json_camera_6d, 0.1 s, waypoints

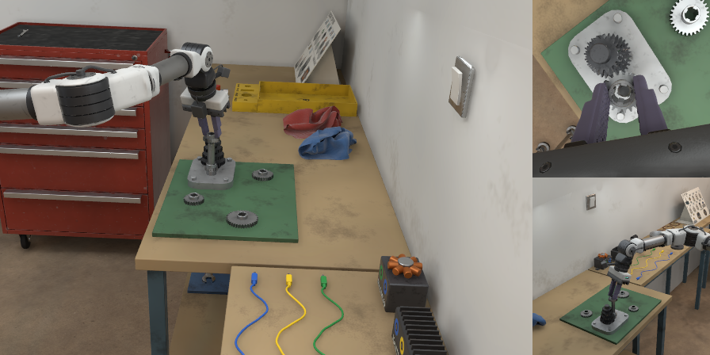R -142 -120 1548, 10 71 69, 92 19 -33, 25. Camera 699, 4 -91 -42
{"arm": {"position": [-0.142, -0.120, 1.548], "rotation": [0.373, -0.674, 0.638, 0.922, 0.195, -0.334], "gripper": 0.025}}

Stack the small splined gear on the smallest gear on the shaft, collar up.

{"arm": {"position": [-0.141, -0.120, 1.548], "rotation": [0.373, -0.674, 0.638, 0.922, 0.195, -0.334], "gripper": 0.000}}
